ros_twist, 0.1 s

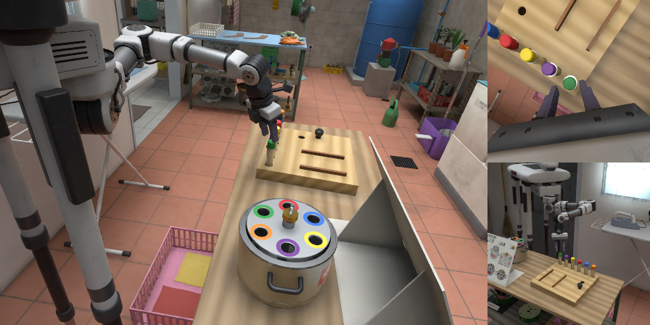R 701 -169 151, 34 -12 -93, -34 -94 0, 40. Base. Camera -50 -595 570, 70 48 -52, 60 -80 7

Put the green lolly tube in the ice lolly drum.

twist: {linear: {x: 0.021, y: -0.013, z: -0.068}, angular: {x: 0.00, y: 0.00, z: 0.00}}
gripper: {position: 0.040}
cmd_vel: {linear: {x: 0.000, y: 0.000}, angular: {z: 0.00}}
